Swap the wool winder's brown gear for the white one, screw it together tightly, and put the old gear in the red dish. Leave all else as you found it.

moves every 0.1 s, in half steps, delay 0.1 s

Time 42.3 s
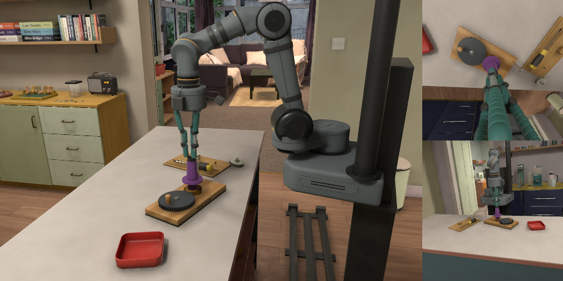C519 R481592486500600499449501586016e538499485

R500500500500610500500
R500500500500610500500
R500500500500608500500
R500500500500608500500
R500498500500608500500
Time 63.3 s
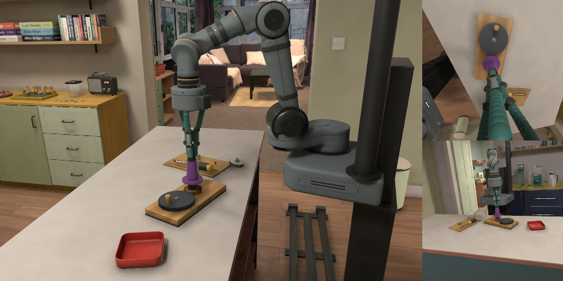C519 R481592486500600499407500462007e538499489

R501500502501404502500
R501498502500440500500
R501496502
R500496500500498500500
hold
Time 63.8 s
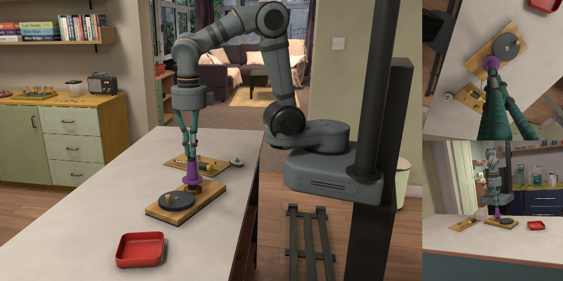C519 R481591486500600499449499414007e538499492

hold
hold
R500488500
R501476502
R502468510
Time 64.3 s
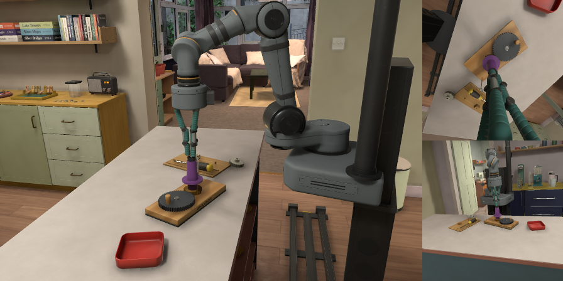C519 R481590486500600499449499414007e538498492

R499468520499504498500
R497478537499512498500
R498494556500520500500
R498506578500528500500
R496516594500532500500
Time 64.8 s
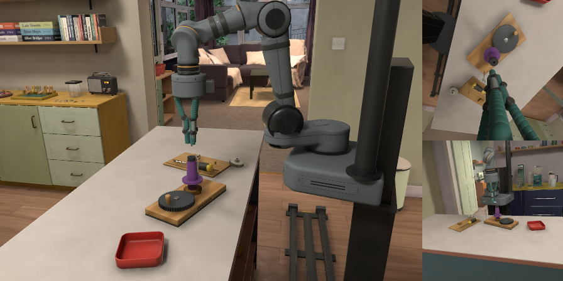C519 R481584494500600499442499418007e540498496

R495524603500534500500
R496528605502534499500e481504533
R497532602502534499500e476504533
R497538598502534499500
R496544596502534499500
